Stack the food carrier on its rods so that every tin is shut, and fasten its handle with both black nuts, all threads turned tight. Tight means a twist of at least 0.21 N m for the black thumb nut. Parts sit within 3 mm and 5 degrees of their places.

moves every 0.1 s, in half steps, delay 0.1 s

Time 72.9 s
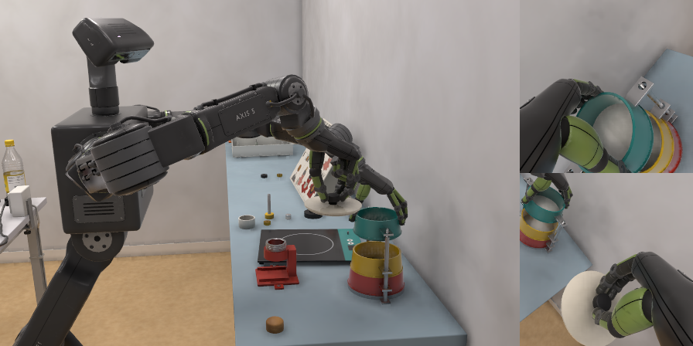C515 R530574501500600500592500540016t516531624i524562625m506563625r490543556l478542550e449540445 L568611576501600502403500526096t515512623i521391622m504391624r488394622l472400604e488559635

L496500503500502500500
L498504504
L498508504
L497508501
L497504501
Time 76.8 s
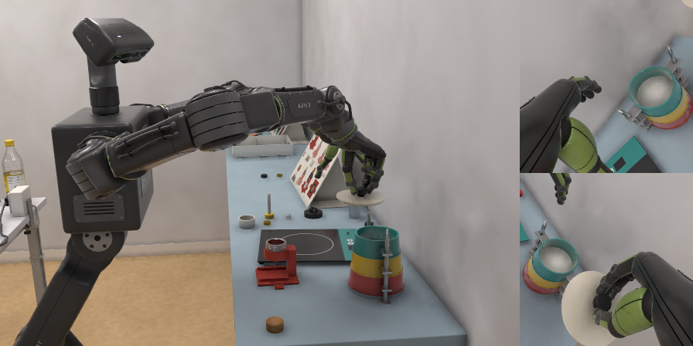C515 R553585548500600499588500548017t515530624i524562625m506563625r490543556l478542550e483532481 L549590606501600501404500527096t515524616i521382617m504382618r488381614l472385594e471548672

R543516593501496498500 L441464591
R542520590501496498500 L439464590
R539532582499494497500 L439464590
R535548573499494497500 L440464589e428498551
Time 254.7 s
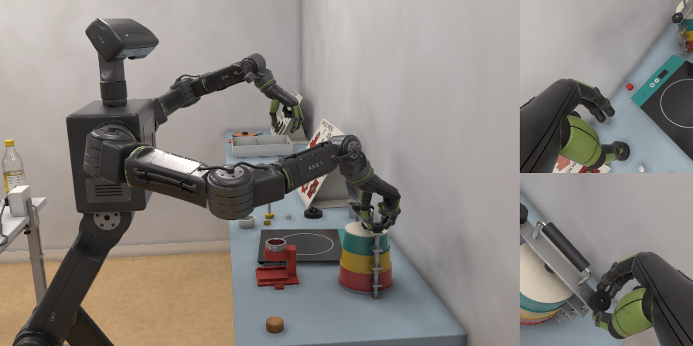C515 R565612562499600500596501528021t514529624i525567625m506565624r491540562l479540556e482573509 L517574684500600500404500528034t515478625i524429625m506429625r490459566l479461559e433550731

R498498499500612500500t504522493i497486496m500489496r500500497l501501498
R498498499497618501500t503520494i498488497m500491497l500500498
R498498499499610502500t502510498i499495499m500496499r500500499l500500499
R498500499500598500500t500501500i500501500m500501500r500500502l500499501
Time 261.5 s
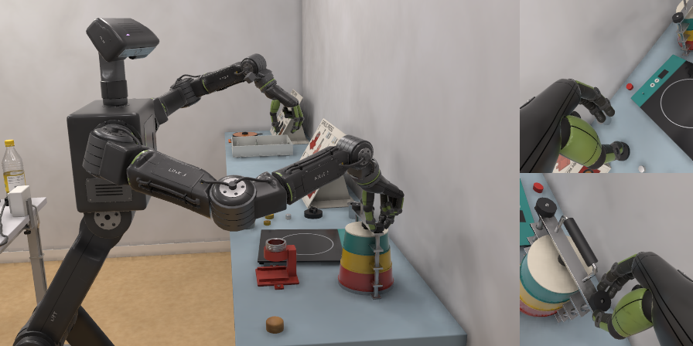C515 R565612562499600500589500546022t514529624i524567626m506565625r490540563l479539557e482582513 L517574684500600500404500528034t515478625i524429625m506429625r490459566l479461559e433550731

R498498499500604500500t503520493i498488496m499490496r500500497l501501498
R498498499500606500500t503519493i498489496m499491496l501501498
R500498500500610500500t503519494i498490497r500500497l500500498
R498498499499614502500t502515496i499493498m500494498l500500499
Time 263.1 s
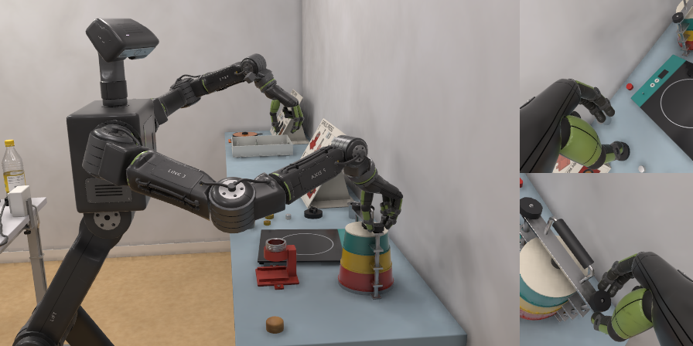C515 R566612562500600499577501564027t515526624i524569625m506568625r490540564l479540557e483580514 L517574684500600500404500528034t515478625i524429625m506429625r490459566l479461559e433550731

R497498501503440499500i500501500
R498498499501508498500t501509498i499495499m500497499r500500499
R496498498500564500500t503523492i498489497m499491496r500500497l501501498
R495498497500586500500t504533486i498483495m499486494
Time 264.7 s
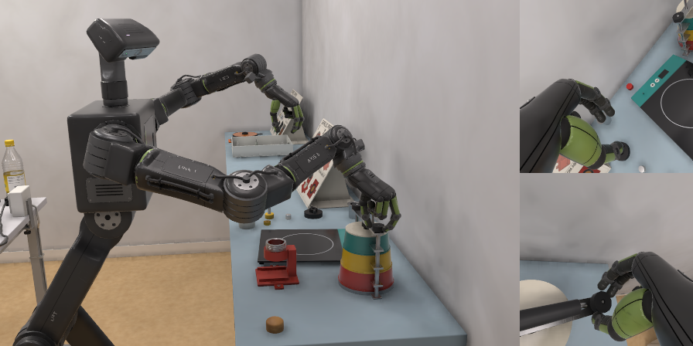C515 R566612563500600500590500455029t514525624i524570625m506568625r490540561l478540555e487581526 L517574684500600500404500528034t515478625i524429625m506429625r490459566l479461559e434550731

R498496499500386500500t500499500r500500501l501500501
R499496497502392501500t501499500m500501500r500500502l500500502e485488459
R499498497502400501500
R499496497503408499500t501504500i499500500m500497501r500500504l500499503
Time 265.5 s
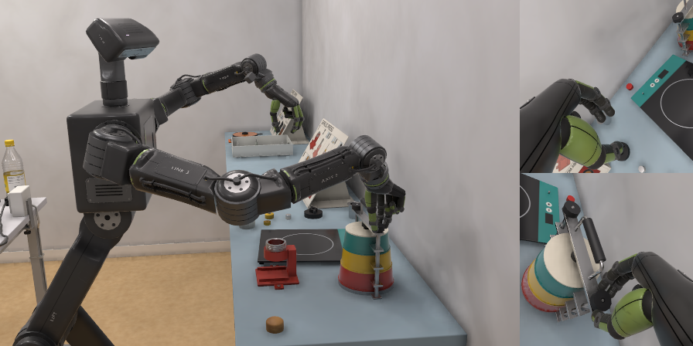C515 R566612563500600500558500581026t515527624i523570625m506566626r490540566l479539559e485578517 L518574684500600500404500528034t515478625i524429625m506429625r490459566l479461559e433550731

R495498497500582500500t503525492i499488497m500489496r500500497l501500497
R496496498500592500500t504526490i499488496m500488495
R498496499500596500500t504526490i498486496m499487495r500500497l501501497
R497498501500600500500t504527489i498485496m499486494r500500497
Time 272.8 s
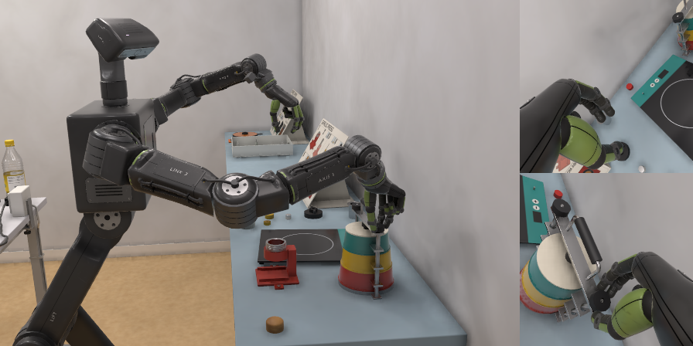C515 R566612562499600500562501579025t515527625i524568626m506566626r491540566l479539559e484579517 L517574684500600500404500528034t515478625i524429625m506429625r490459566l479461559e433550731

R495498497500576500500t501512496i499494498m500496498r500501498l500500498e480526472
R496498498500592500500t503518494i499490497m500492496r500500497e487530491
R499498497500598500500t504522493i499487497m500489496l501500497
R498498499500604500500t504523492i498486496m499487495r500500497l501501497
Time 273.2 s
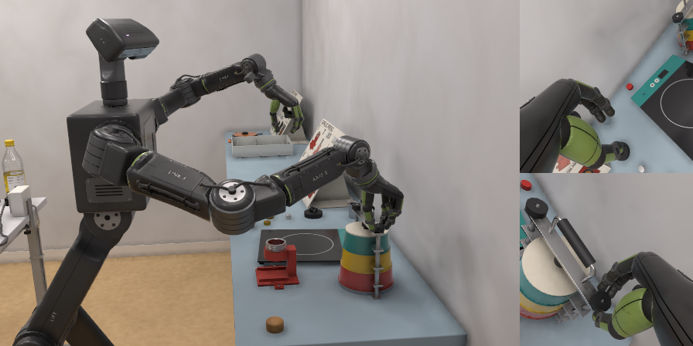C515 R566612563499600500589501546022t514529624i524567625m506566625r491540564l478539558e482583514 L517574684500600500404500528034t515478625i524429625m506429625r490459566l479461559e433550731

R498498499500606500500t503524491m499488495r500500497
R498498499500612500500i498486496l500500498
R498498499500612500500t502518494i499490497m500492497r500500498l500500499
R498498499499606502500t501506498i499497499m500497499r500500501
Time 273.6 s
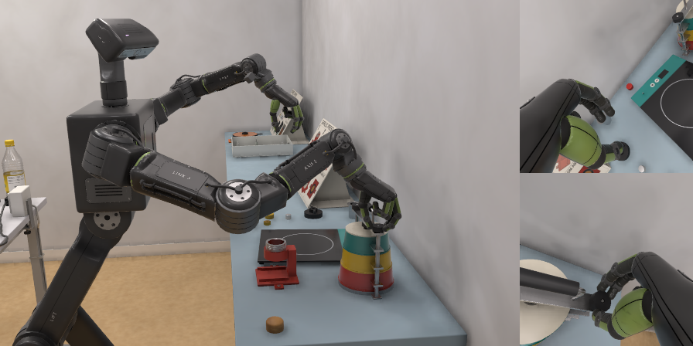C515 R566612563500600501591500459021t515529624i524566625m506564625r491540561l479540555e487584527 L517574684500600500404500528034t515478625i524429625m506429625r490459566l479461559e433550731

R496500500499582502500t501499500i500502500m500501500l500500501
R496498498498516499500t501498500i500504500m500504500
R497498496500446500500t501498500i500503500e489506450
R498498495499406502500
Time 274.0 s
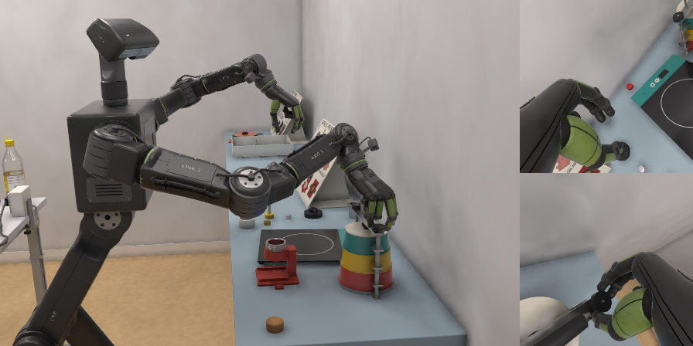C515 R566612563501600500567500426025t515527624i524568625m506567625r491540562l479540555e489582535 L518574685500600499404500528034t515478625i524429625m506429625r490459566l479461559e434550731

R498498495500390500500
R499498497500386500500
R499496497502390501500
R498496499503396499500t500499500m500501500r500500501l500500501e489486463
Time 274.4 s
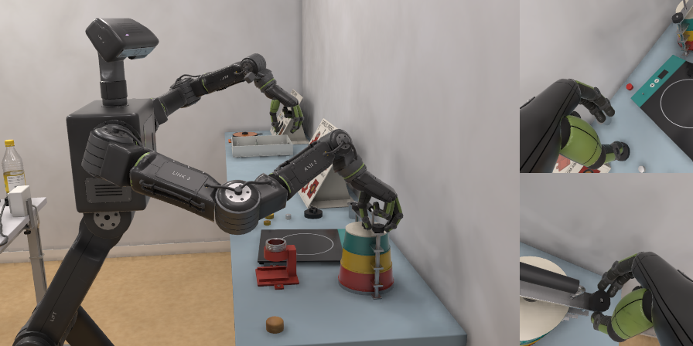C515 R566612562499600499600501493028t515525624i524570625m506568625r491540562l479540555e483584518 L517574684500600500404500528034t515478625i524429625m506429625r490459566l479461559e433550731

R498496499503402499500r500500502l500500502
R499496497503406499500t500503500i500496500m501496500r499500504l500499504
R500496500503410499500
R497498501503438499500i499500500
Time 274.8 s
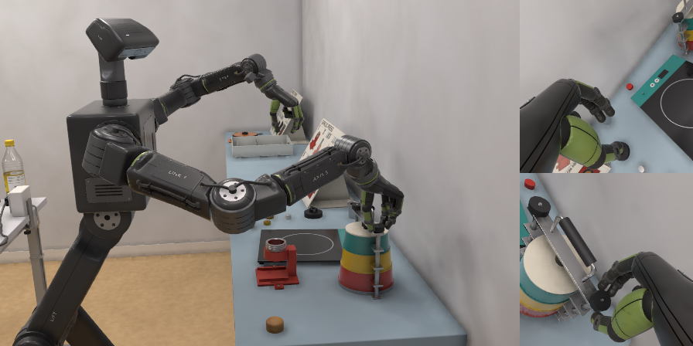C515 R566612562499600499572501569026t515526624i524569625m506567625r490540565l478539558e484580517 L517574684500600500404500528034t515478625i524429625m506429625r490459566l479461559e433550731

R496496500501506498500t500500501m500502500
R496496498500564500500t501510498i499494499m500496499r500500499l501500499
R495498497500588500500t502525492i499486497m499489496r500500497l501501498
R496498498501594498500t504534485i498481494m499482492l501500497
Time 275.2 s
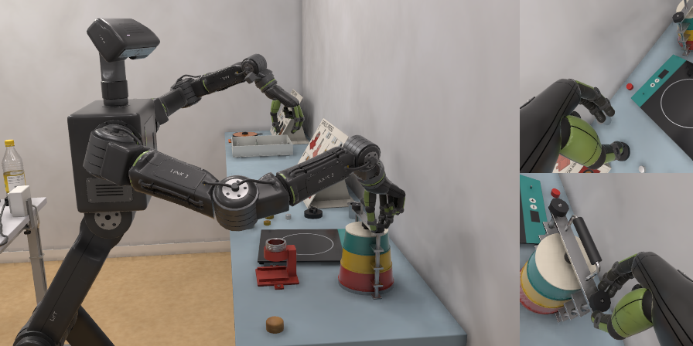C515 R566612563499600500575501566025t515528624i523568625m507567625r490540566l479539559e483581515 L518574684500600500404500528034t515478625i524429625m506429625r490459566l479461559e433550731

R498498499501598498500t504530488i498482494m499484493r500500497l501500497
R498498499500602500500t505528489m499484494r500500497l501500498
R498498499500608500500t504526490i497484495m499485494r500500497l500500498
R498500499500614500500t504523492i497487496m500488495
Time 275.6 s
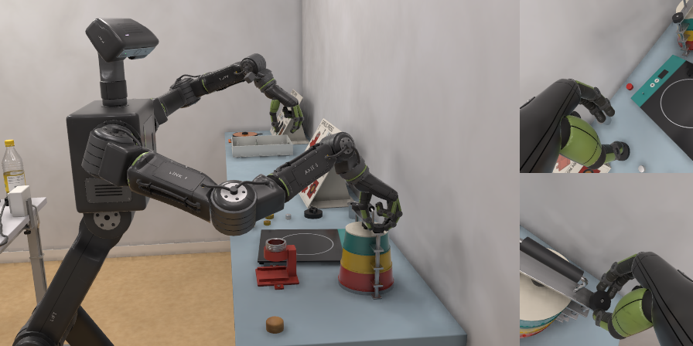C515 R565612563500600500600500498021t514530624i525566625m506565625r490540562l479539556e483583516 L517574684500600500404500528034t515478625i524429625m506429625r490459566l479461559e433550731

R498500499500610500500t501511497i499494499m500495498r500500499
R498500499499598502500t500501500i501500500m500501500r500500501l500500501
R496500498499570502500t500499500i501503500m500503500
R496500498499532502500t500498500i500504500m500504500l501500501
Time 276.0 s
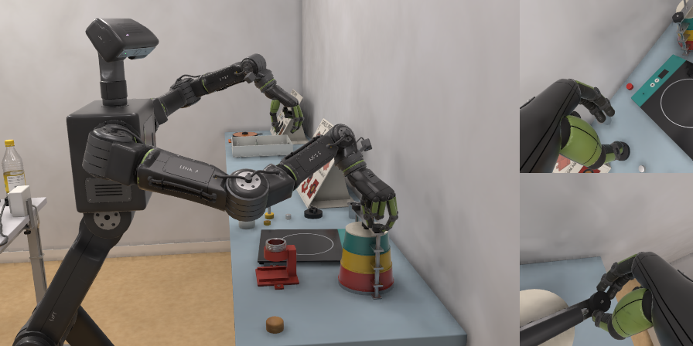C515 R566612563500600500568500427023t514528624i524566625m506565625r490539561l479539555e489581534 L517574685500600500404500528034t515478625i524429625m506429625r490459566l479461559e434550731

Ri500503500r500500501
Ri500501500
hold
R498498499500476500500t501499500i500499500
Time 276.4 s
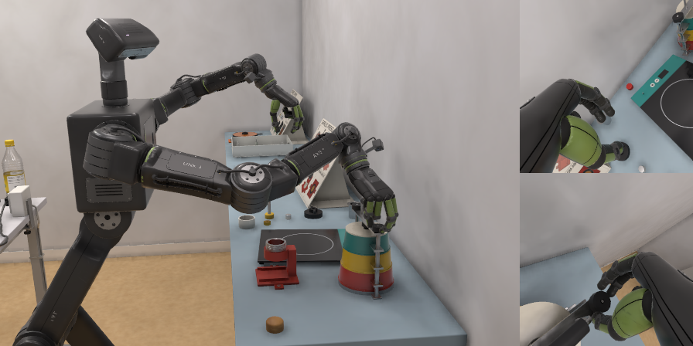C515 R566612563500600500557500418029t514526624i525570625m506569625r490539562l479539556e490580539 L517574684500600500404500528034t515478625i524429625m506429625r490459566l479461559e434550731

R499498497500440500500
R498498495501412498500r500500501l500500501e478514413
R498496495503394499500t500499500i499500500r500500502l500500502
R498496495502386501500t500499500m500501500
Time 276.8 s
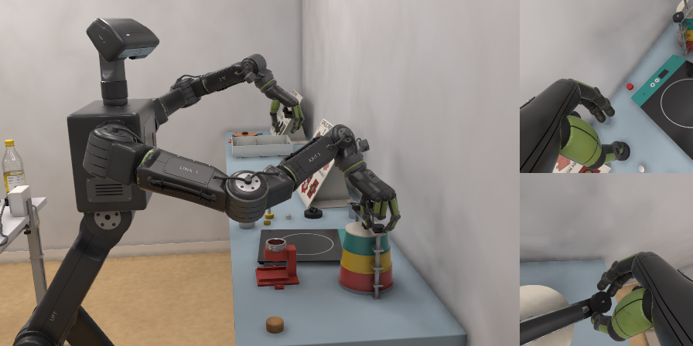C515 R566612563500600500584500446029t515525624i525569625m506569625r490539563l479539556e487582528 L517574685500600499404500528034t515478625i524429625m506429625r490459566l479461559e433550731

R499496497501386498500r500500502l500500502
R500496500501392498500l500500502e484488456
R501496498503400499500r500501501
R499494497503404499500t501505500i500495500m500496500r500501501
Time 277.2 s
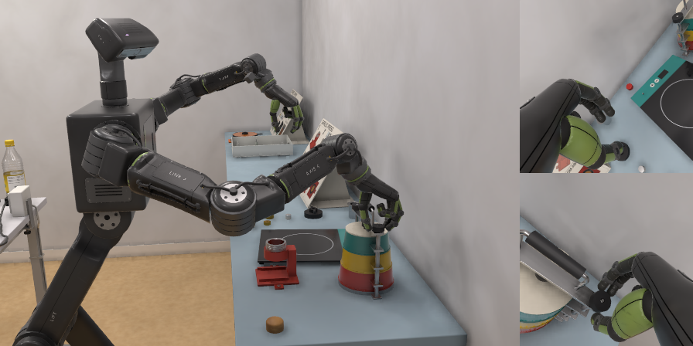C515 R566613563499600499596501527031t514524624i524569625m506570625r490539565l479539559e482582514 L517574684500600500404500528034t515478625i524429625m506429625r490459566l479461559e433550731

R498496499503408499500
R498496499503424499500i500499500m500496500
R496498498501484498500t500503499i499497499m500499499
R496498498498552499500t500514496i499492498m500495498r500500498l500500498
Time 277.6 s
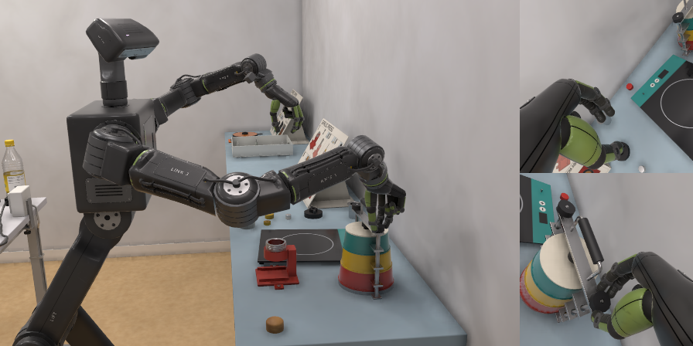C515 R566612563499600500559500581025t516527625i524568626m506566625r490540566l479539559e484579517 L518574684500600500404500528034t515478625i524429625m506429625r490459566l479461559e433550731

R497498496500584500500t501524492i498488496m500491496r500500497l501500497
R497498496501592498500t503525491i498487496m500489496
R499498497501598498500t503526491i498486496m500489496r500500497l501501497
R499498497502602501500t503525491r500500497
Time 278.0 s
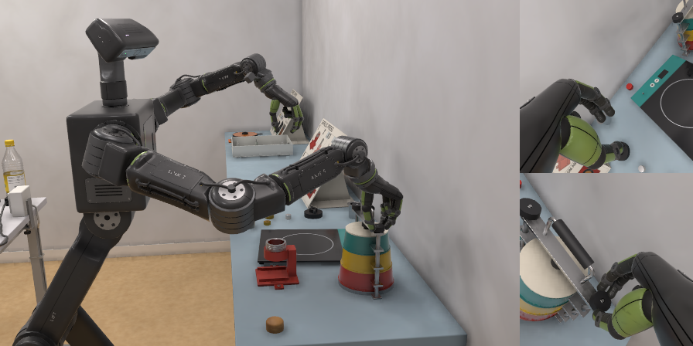C515 R566612563500600500595500532021t515530624i524567625m506565624r490540563l479539557e482582513 L517574684500600500404500528034t515478625i524429625m506429625r490459566l479461559e433550731

R499498497502606501500t503524491r500500497l500500498
R498500499499612502500t503523492i498488496m499491496r500500497l500500498
R498500499499612502500t502514496i498493498m500495498r500500499l500500499
R498500499497604501500t500503500i500499500m500499500r500500501l500500501
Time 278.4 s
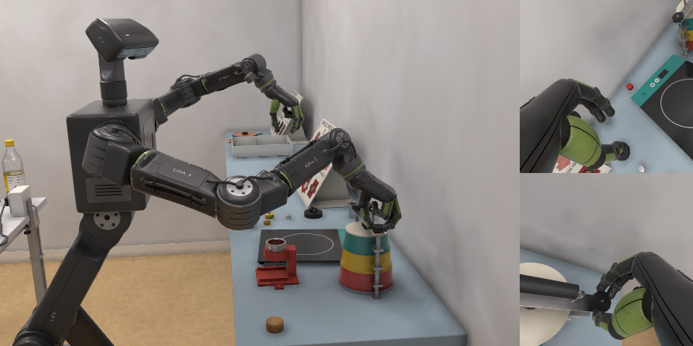C515 R566612563500600501593501463021t515529624i524566625m506565624r490540560l479540554e486582522 L517574684500600500404500528034t515478625i524429625m506429625r490459566l479461559e434550731

R496500498497566501500t500499500i500502500m501502500
R497500496500494500500t501497500i500504500m500504500
R498498495500432500500
R497498492500400500500i500502500
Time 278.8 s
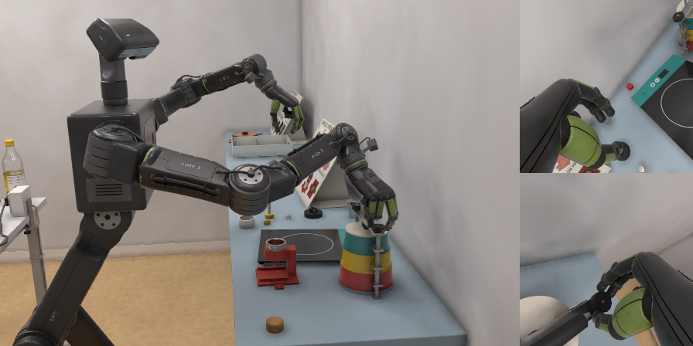C515 R566612563500600500570500429026t514526624i524568625m506567624r491540561l479540555e489581533 L518574685500600499404500528034t515478625i524429625m506429625r490459566l479461559e434550731

R498498495500386500500m500499500e470506416
R498498499500384500500m500499500
R499496502502388501500r500500501e481490453
R500496500503398499500m500501500r500500502l500500502
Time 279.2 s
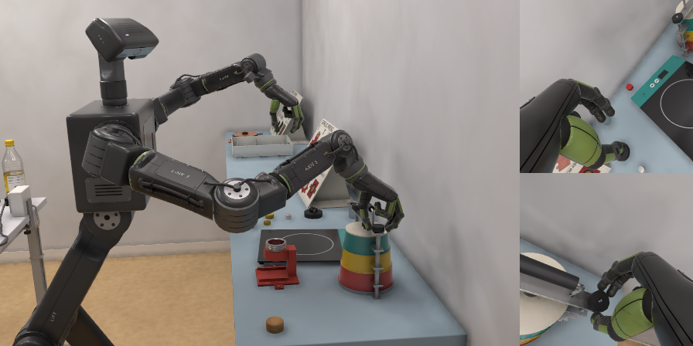C515 R566612562499600499600501501029t515525624i524570625m506568624r491540561l479540555e483582516 L517574684500600500404500528034t515478625i524429625m506429625r490459566l479461559e433550731

R501494498504406497500t500501500i499499500m500501501r500500504l500499504
R498496499503410499500t500505500i499495500m500497501r499500504l500499504
R497496501503412499500
R497496501503456499500t500504500i500501500m500495500
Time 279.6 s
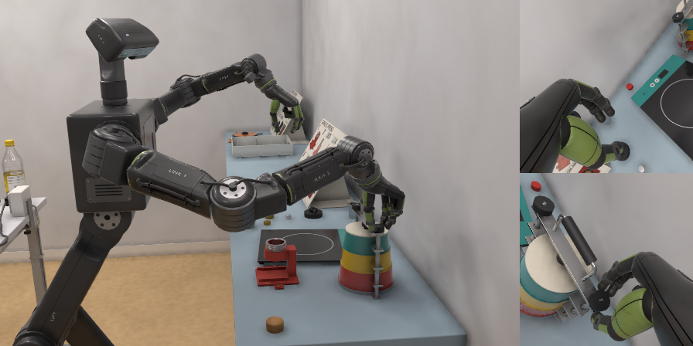C515 R566612562499600499574501567027t515526624i524569625m506568625r490540565l478539558e483580515 L517574684500600500404500528034t515478625i524429625m506429625r490459566l479461559e433550731

R498498499501528498500t500507498i500496499m500498499
R496498498498576499500t501518495i499492498m500495497r500500497l501501498e483526476
R495498497500592500500t502519494i499490498m500494497e487532491
R496498498500598500500t504520493i498489497m500491496l501501497
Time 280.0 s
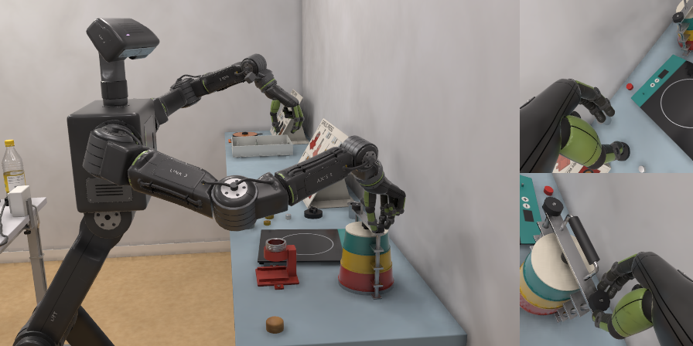C515 R566612562500600499579501561023t514529624i524568625m506565625r490540565l479539559e482582514 L517574684500600500404500528034t515478625i524429625m506429625r490459566l479461559e433550731

R498498499500602500500t505521492i498487496m499489496r500500497l501500498
R499498502500606500500m499490496l500500498
R499498502500612500500t504522492r500500497l500500498
R497498501500614500500t503517495i499491498m500494498
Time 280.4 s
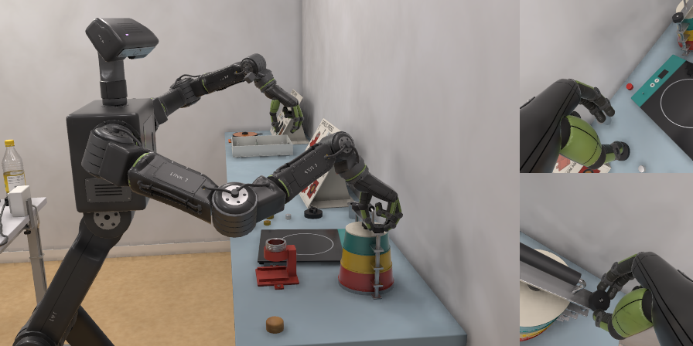C515 R566612562499600500599501490021t514529624i524567625m506564624r490540561l479540556e483585519 L517574684500600500404500528034t515478625i524429625m506429625r490459566l479461559e433550731

R497500501500604500500t502506499i500497500m500498500r500500501l501500500
R497500501497582501500t501499500i500502500m500501500l500500501
R498500499497516501500t501498500i500504500m500503500e508488520
R499498497499446502500l500500501
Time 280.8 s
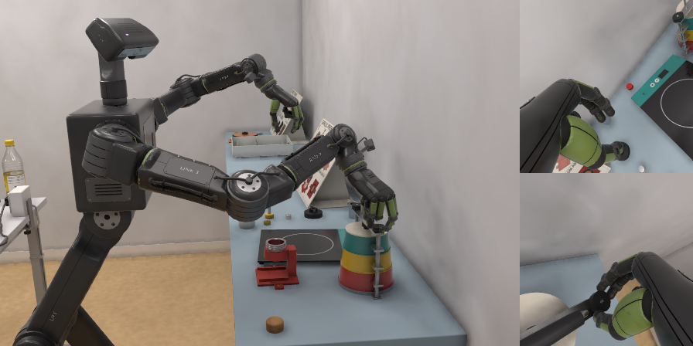C515 R566612563501600500565500424024t513528624i524568625m506566625r490540561l478540555e489582535 L517574685500600500404500528034t515478625i524429625m506429625r490459566l479461559e434550731

R499498493501406503500t501499500i500501500
R497498492500390500500i500499500
R498496495501386498500
R499496497501390498500e480494445
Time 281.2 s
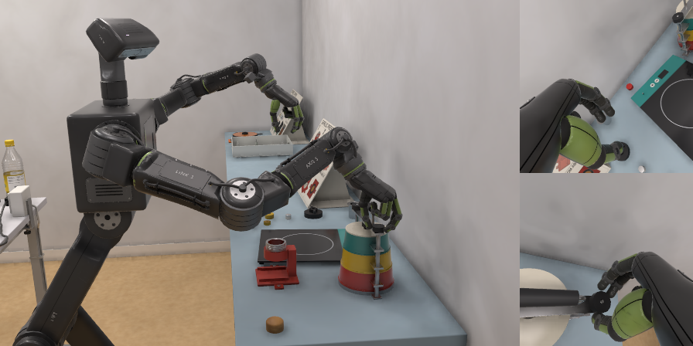C515 R566613562499600500596500473028t514526624i524570625m506567625r490540562l478540556e485585522 L517574684500600500404500528034t515478625i524429625m506429625r490459566l479461559e434550731

R500496500503396499500
R500496500502402501500t500499500m500501500r500500501l501500501
R500498500503406499500t501503500i499500500m500496500r500500504l501499504
R498496499503408499500
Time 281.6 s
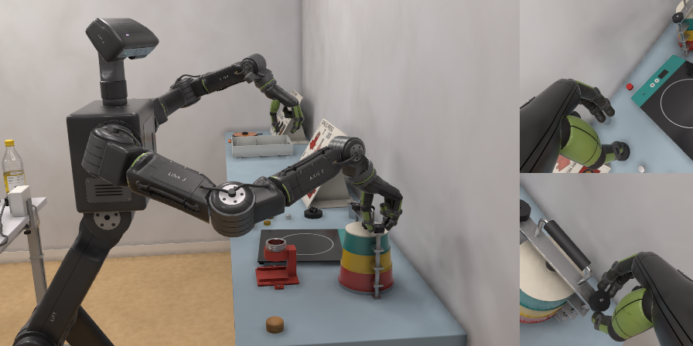C515 R566612562499600499582501556028t514526624i524569625m506568625r490540562l479540556e483582516 L517574684500600500404500528034t515478625i524429625m506429625r490459566l479461559e433550731

R496496498501440498500
R497496501501508498500i500498500m500499500e497496492
R496498498500564500500t501512497i499493499m500495498r500501499l500501498e483516471
R495498497500588500500t502523493i499489497m500491496r500500497l500500497
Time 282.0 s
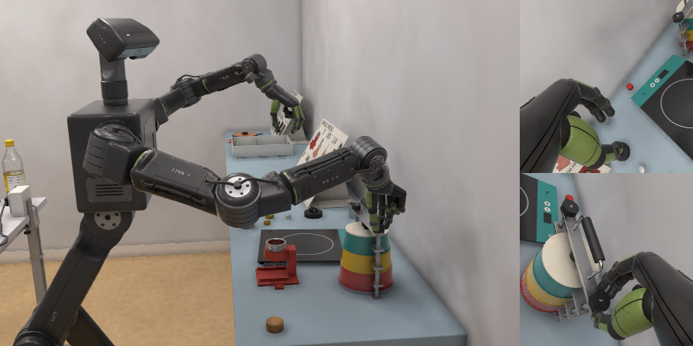C515 R566612562500600500570501571025t515527624i524569625m506565625r490540566l479539560e483582515 L518574684500600500404500528034t515478625i524429625m506429625r490459566l479461559e433550731

R496498498500594500500t504526490i499487496m500488494l501500497
R497498501500598500500t504524491r500500497l501500497
R497498501500604500500t505524491i498486496m500487495r500500497
R499498502500610500500l500500498
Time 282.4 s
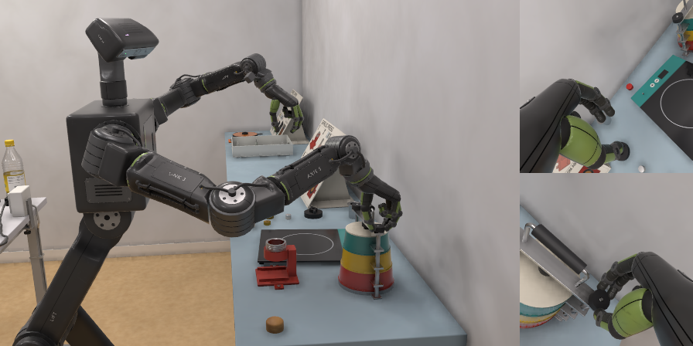C515 R566613562499600500598501518020t513531623i525567625m506564624r490540562l479539556e482583515 L517574684500600500404500528034t515478625i524429625m506429625r490459566l479461559e433550731

R499498502500614500500t505522492i497487496m499489496r500500498l500500498
R499498502498608499500t502512497i499495499m500495498r500500499l500500499
R499500502497598501500t500501500i500501500m500501500r500500501l500500501
R497500501497568501500t501499500i501503500m501503500
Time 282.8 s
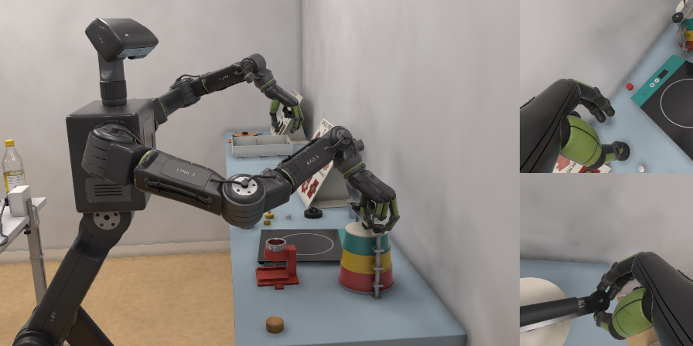C515 R566613562500600501574500433021t512529624i524567625m506563624r490540560l479539554e489582535 L517574684500600500404500528034t515478625i524429625m506429625r490459566l479461559e434550731

R496500500498530499500t502498500i500504500m500504500
R496498498500508500500i500503500
R497498496i500501500
Ri500499500
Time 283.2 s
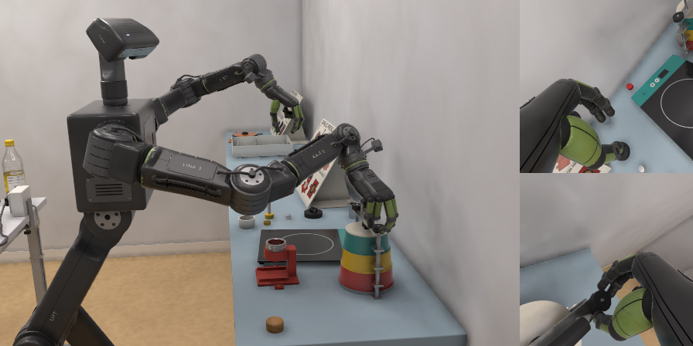C515 R566613563500600500558500418027t513527624i525570625m506568625r490540561l479539555e490581539 L517574684500600500404500528034t515478625i524429625m506429625r490459566l479461559e434550731

R499496497500478500500t500499500i500499500m500501500
R500496496500442500500t500499499e488510443
R501498494500412500500
R499498493500392500500t500498500r500500501l501500501
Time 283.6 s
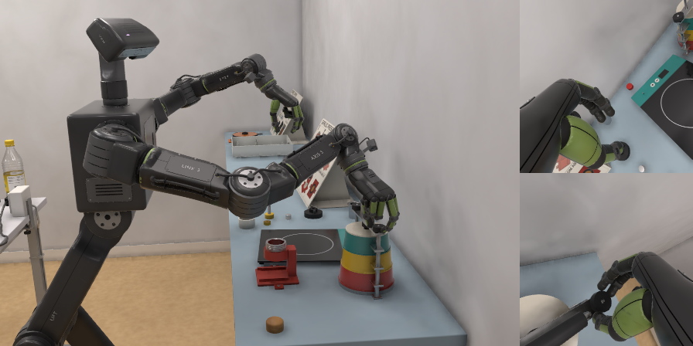C515 R566612563500600500578500438028t513526623i525570625m506569625r490540561l479539555e487583528 L517574685500600499404500528034t515478625i524429625m506429625r490459566l479461559e433550731

R498496495501384498500
R499496497503386499500e475496434
R500496500503394499500t501499500i500501500m500501500r500500502l500500502
R499496497501402498500i499501500
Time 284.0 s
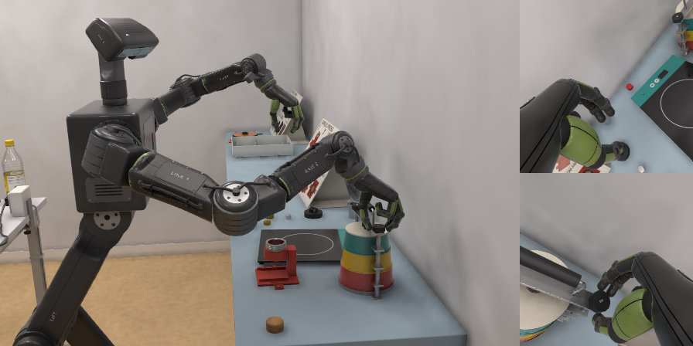C515 R566613562499600499598501518030t513524624i525570625m506569625r490540562l479539556e482583514 L517574684500600500404500528034t515478625i524429625m506429625r490459566l479461559e433550731

R499496497501406498500t502499501m500502501r500500502
R498496499503408499500r500500502l500500502
R497498501503416499500t501504500i500495500m500496500r500501502
R497496501501448498500t500507500i500490500m500495500
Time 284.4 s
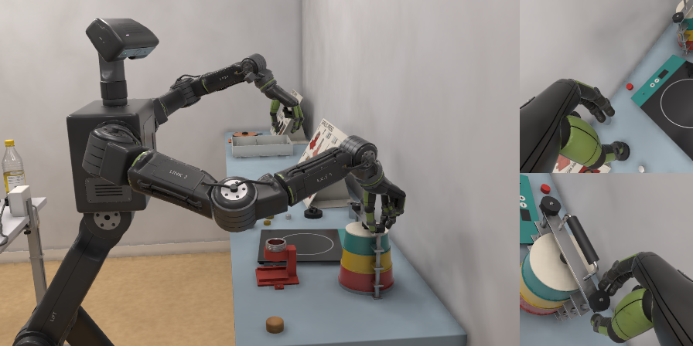C515 R566612562499600500569501572033t515523624i524570625m506571625r490540565l479539558e484581516 L517574684500600500404500528034t515478625i524429625m506429625r490459566l479461559e433550731

Rt500505500i500494500m500495500
Rt500499500i500503500m500495500
Rt500501500i500501500m500498500
Rt501511497i499492498m500496498r500500499l500500499
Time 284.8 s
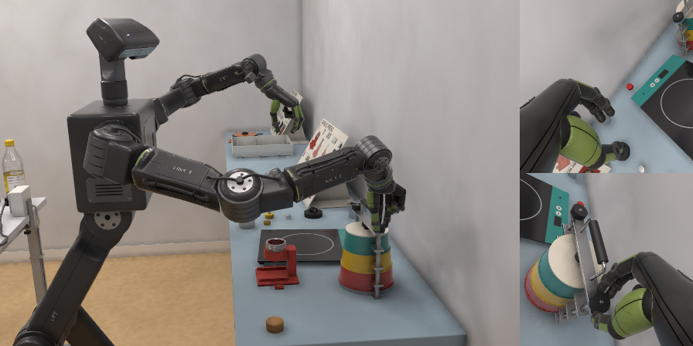C515 R566612563500600500551500586025t515526625i524567626m506565626r490540566l479539559e486578521 L517574685500600500404500528034t515478625i524429625m506429625r490459566l479461559e433550731

R497500496t502520494i498487497m500492496r500500497l500500497
Rt502517495l501500497
Rt502519494i498489497m500491496r500500497
Rr500500497l501501498
R497498496500504500500l500500498
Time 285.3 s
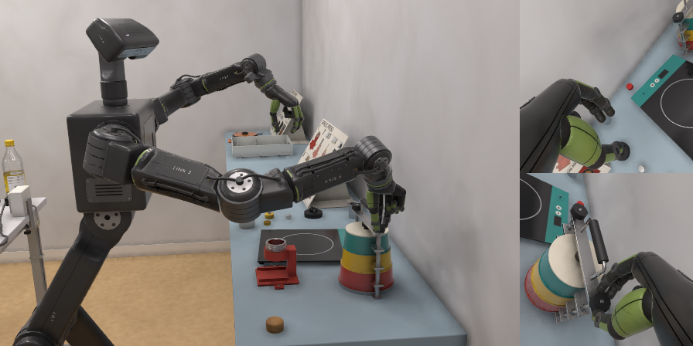C515 R566612563500600500551500586022t515528624i524565625m506565625r491540563l479539556e486579521 L517574684500600500404500528034t515478625i524429625m506429625r490459566l479461559e433550731

R497498496500528500500m499491497r499500497l500500498
R498498495500554500500r499500497l500500498e484512465
R498498495500566500500t502520494i498488497l500501498
R498498495500562500500t502522493i498486496m500489496r500501498l500501498
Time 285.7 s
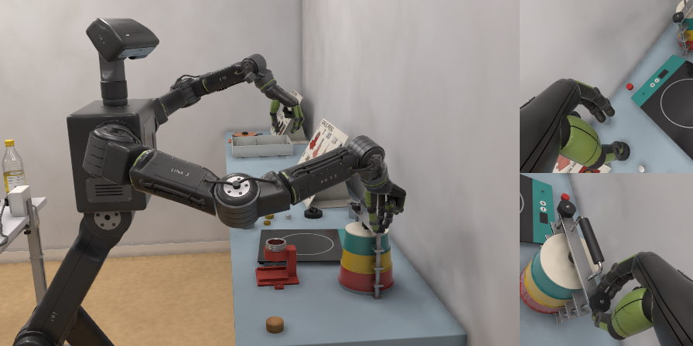C515 R566612563500600500568500574021t515529624i524566625m506565625r490540559l479540554e484580516 L517574685500600500404500528034t515478625i524429625m506429625r490459566l479461559e433550731

R499498497501538498500t502525491i498485495m500488495r500501498l500501498
R499498497501514498500t503526491i498484495m500487495
Rr500501499l500501499
Rt504527490
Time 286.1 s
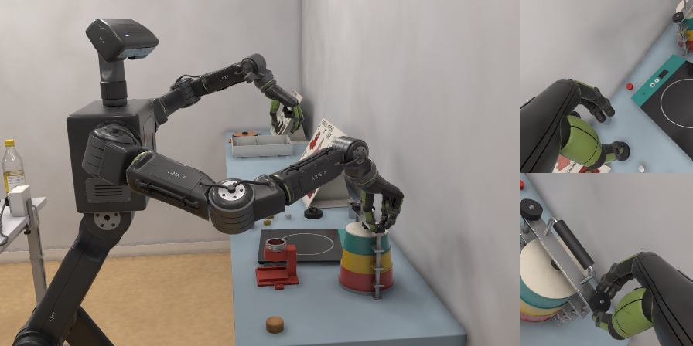C515 R566612563501600500587499550021t514529624i525564625m507564625r490541557l478541551e482582513 L517574684500600500404500528034t515478625i524429625m506429625r490459566l479461559e434550731

R500498496499506502500
R497498496499538502500t505527490i496486495r500502499
R497498496500566500500
R498498495501552498500t505523492i497487496m499489495
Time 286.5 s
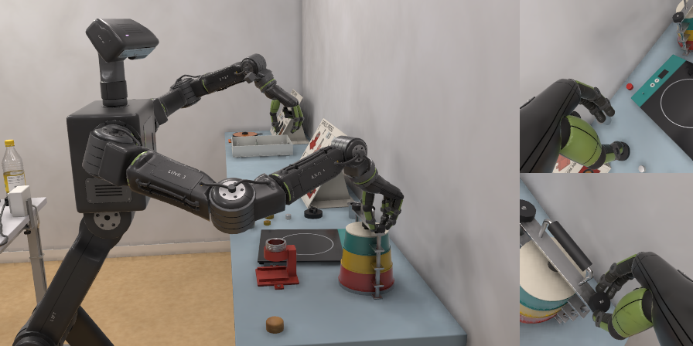C515 R566612563500600500594500533021t514529624i525564625m507565625r490543556l478542551e482582513 L517574684500600500404500528034t515478625i524429625m506429625r490459566l479461559e433550731

Rt505518494i498490497m499492496
Rt505521493i498488496m499490496
Rt506524492i497487496m499489496
R497498496499506502500t506527490i497485495m499488495
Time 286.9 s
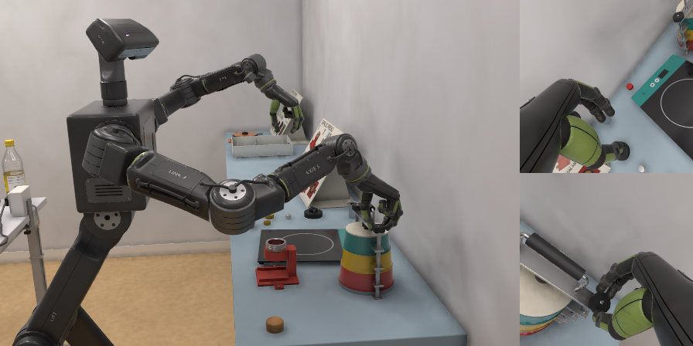C515 R566612563501600500598499518021t514528624i525564625m507564625r490543556l478542551e482582514 L517574685500600500404500528034t515478625i524429625m506429625r490459566l479461559e434550731

R497498496501538503500
R497498496502568501500
R497498496500552500500
hold
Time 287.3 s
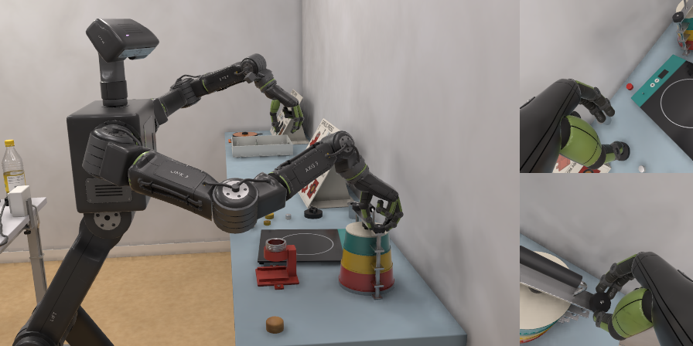C515 R566612563500600501600500492021t513529624i525564625m506564625r490543556l478542551e483582517 L517574684500600500404500528034t515478625i524429625m506429625r490459566l479461559e434550731

R498498495500504500500t509527490
hold
hold
R497498496499524502500t510527490
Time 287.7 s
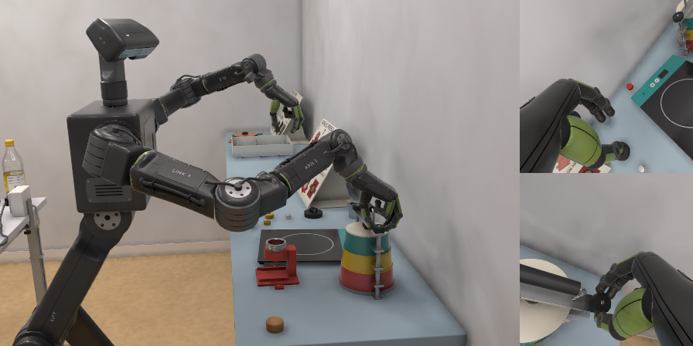C515 R566612563500600500599500483020t512529624i525564625m506565625r490543556l478542551e484582518 L517574684500600500404500528034t515478625i524429625m506429625r490459566l479461559e434550731

R497500496499544502500
R498500499500532500500e511490523
R496498498500512500500t511527490
hold
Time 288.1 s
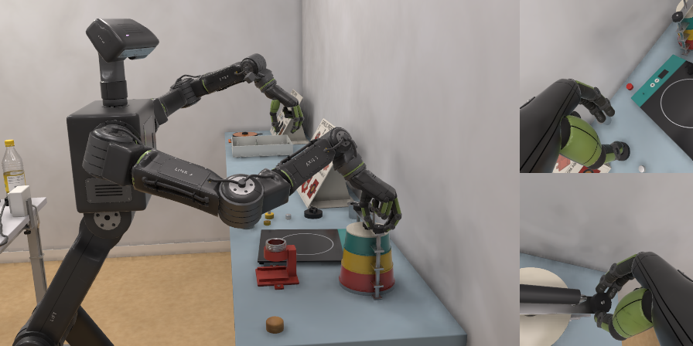C515 R566612562500600500593500464020t511529624i525563625m506565625r490543556l478542551e486581522 L517574685500600500404500528034t515478625i524429625m506429625r490459566l479461559e434550731

hold
R497500496500524500500t513527490
R497500496500544500500
R498498499500532500500
